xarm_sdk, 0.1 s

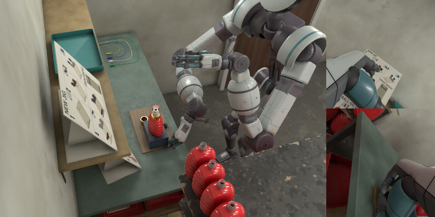R 672 50 814, 36 -38 -85, 73 68 1, 0, tips 24 44 133, 27 71 135, 9 54 85. L 633 24 1384, 61 -78 -14, -77 -54 -35, 119, tips 21 14 152, 30 -130 154, 6 -130 154. Base. Camera 1239 911 2188, -34 -59 -73, -88 48 3
right.set_servo_cartesian([672.1, 50.3, 814.3, 179.6, 31.6, 132.8])
right.set_gripper_position(0)
right.move_thumb(23.9, 44.0, 133.0)
right.move_index(27.2, 71.0, 135.2)
right.move_middle(8.9, 53.7, 85.0)
left.set_servo_cartesian([633.2, 24.0, 1383.5, -112.3, -68.0, -120.8])
left.set_gripper_position(850)
left.move_thumb(21.4, 13.5, 151.9)
left.move_index(29.9, -129.6, 153.6)
left.move_middle(5.8, -130.1, 154.5)
base.move(0.0, 0.0, 0.0)

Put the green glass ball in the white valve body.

right.set_servo_cartesian([672.5, 49.4, 823.3, 179.6, 31.7, 132.9])
right.set_gripper_position(2)
right.move_thumb(24.0, 45.8, 132.4)
right.move_index(28.0, 68.6, 134.0)
right.move_middle(8.9, 54.7, 83.0)
left.set_servo_cartesian([633.2, 24.0, 1383.7, -112.3, -68.0, -120.9])
base.move(0.2, 0.0, 0.0)
